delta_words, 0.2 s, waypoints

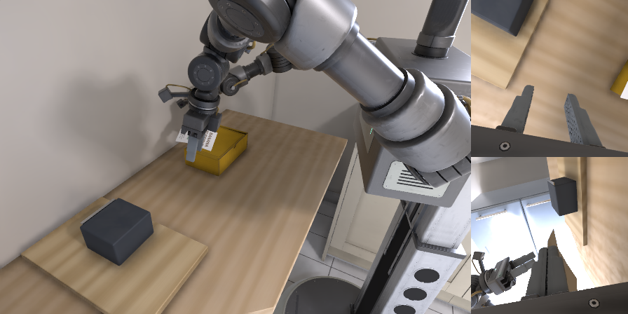R -142 430 839, -25 17 -95, 4 98 17, 0. L -90 385 606, -20 98 4, 24 0 97, 40. Base. Camera 1517, 1 55 83, 100 -3 0

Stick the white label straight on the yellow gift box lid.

R right 1 open 1 L right 1 tipaway 0 B500500441
